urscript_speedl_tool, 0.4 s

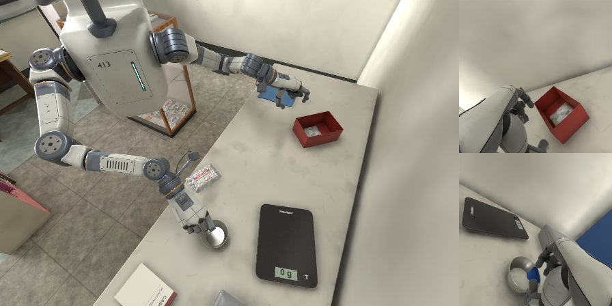R -90 619 188, 25 95 -22, 62 -32 -72, 12, tips 17 27 107, 18 64 108, 7 44 68, -10 41 60, -21 41 54. L 222 530 603, 33 94 -6, -94 33 -1, 41, tips 15 -8 116, 15 -85 118, 6 -44 74, -10 -40 66, -22 -39 60. Camera 1533, -3 81 59, 100 4 0

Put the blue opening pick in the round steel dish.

speedl(in_tool([-0.002, 0.091, 0.064, -0.03, 0.01, -0.30]), a=5) # right
rq_move(255) # right
set_thumb([0.001, 0.003, 0.001]) # right
set_index([0.003, -0.006, -0.002]) # right
set_middle([0.000, 0.000, -0.003]) # right
set_ring([-0.001, 0.002, -0.001]) # right
set_little([0.000, 0.000, 0.000]) # right
speedl(in_tool([0.000, 0.000, 0.000, 0.00, 0.00, 0.00]), a=5) # left
rq_move(146) # left
set_thumb([0.000, 0.000, 0.000]) # left
set_index([0.000, 0.000, 0.000]) # left
set_middle([0.000, 0.000, 0.000]) # left
set_ring([0.000, 0.000, 0.000]) # left
set_little([0.000, 0.000, 0.000]) # left
